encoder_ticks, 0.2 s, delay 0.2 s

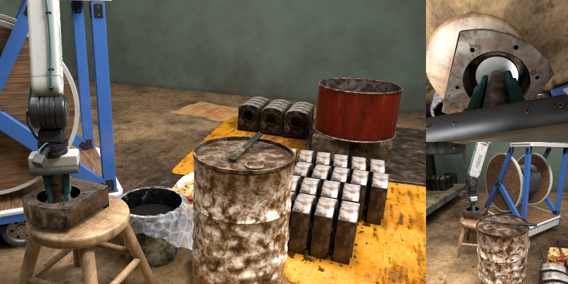R joints 102 95 66 0 20 0, 112 -627 332, 0 0 -100, -98 20 0, 30. Camera 68 -1653 807, 39 86 -32, 91 -41 2
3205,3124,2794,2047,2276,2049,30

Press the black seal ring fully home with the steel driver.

3205,3120,2799,2048,2275,2048,20
